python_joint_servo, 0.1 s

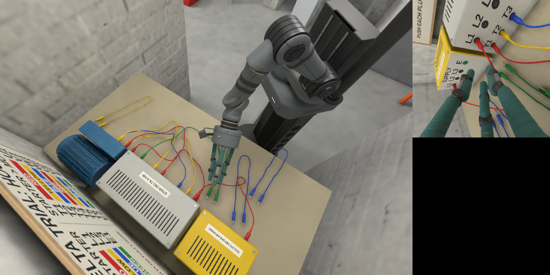R joints -90 90 41 123 -57 -56 -116, 493 368 141, 40 71 -58, 61 -68 -41, 30. Torso joints 815. Base. Camera 586 518 831, -13 -43 -90, -97 25 3
arm.servo_j([-1.573, 1.571, 0.720, 2.144, -0.991, -0.986, -2.032])
arm.gripper.move(0.030)
torso.move(0.815)
base.move(0.000, 0.000, 0.000)

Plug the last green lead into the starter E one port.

arm.servo_j([-1.626, 1.662, 0.742, 2.198, -0.895, -1.013, -2.124])
arm.gripper.move(0.024)
